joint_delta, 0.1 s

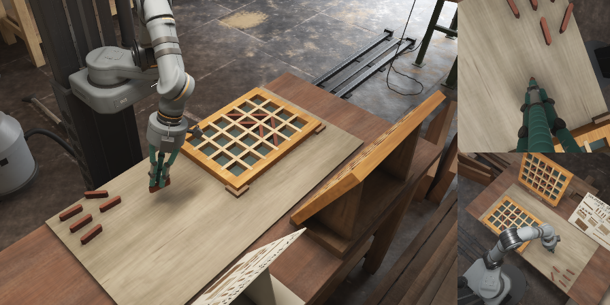R joints -32 58 26 108 -37 50 48, 494 -157 95, -4 -29 -96, -94 -31 14, 15. Torso joints 653. Base. Camera 1186 -592 963, -50 52 -69, 72 70 1

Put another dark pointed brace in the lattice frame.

R461465516471502559589494 B500500500
